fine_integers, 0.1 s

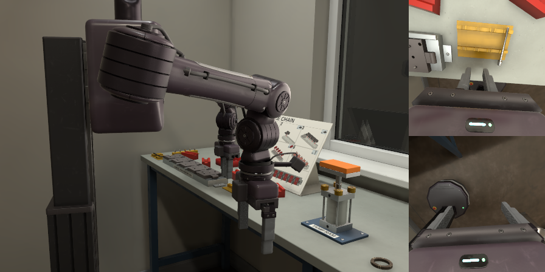R 283 -369 138, -1 0 -100, 7 -100 0, 110. L 408 298 74, 0 1 -100, 29 -96 0, 26. Base. Camera 31 -1068 471, 20 96 -17, 98 -21 0
28326,-36908,13826,31388,1115,-118,11000,40770,29840,7385,-31041,-4518,-86,2639,0,0,0

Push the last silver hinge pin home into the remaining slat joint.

28327,-36922,13809,31389,1112,-123,11000,42549,26064,6824,-31072,-4521,-98,2639,2,1,0
